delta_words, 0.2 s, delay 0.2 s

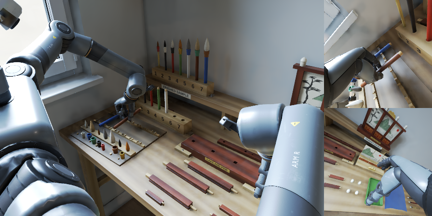R 239 449 439, 0 100 0, 87 0 50, 96, tips 17 -13 122, 29 106 123, 6 107 125, -18 107 121. L -192 648 1069, -1 100 -4, 76 -2 -65, 10, tips 17 -34 123, 25 -60 124, 6 -60 125, -13 -40 60. Base. Camera 711, -2 49 87, 100 5 0

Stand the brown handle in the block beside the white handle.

R right 1 near 1 tipaway 0t500500500 L right 56 up 38 near 20 tipaway 14 cw 1 tipright 7 close 10t502487496i500506498m500506498r500499498 B500500500
